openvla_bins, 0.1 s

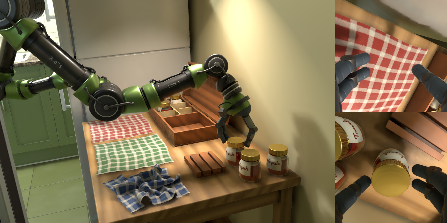R 216 90 1049, 7 94 33, -79 -15 60, 58, tips 0 -38 146, 12 37 146, -12 37 147. L -239 -16 1491, 40 76 51, 72 -60 34, 59, tips 0 39 145, 12 -37 147, -12 -37 147. Base. Camera 522, -7 -94 -33

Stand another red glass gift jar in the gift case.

128 128 128 128 128 128 99 128 129 128 128 127 128 128 127 128 128 128 128 128 128 128 120 128 128 128 128 128 128 128 128 128 128 128 128
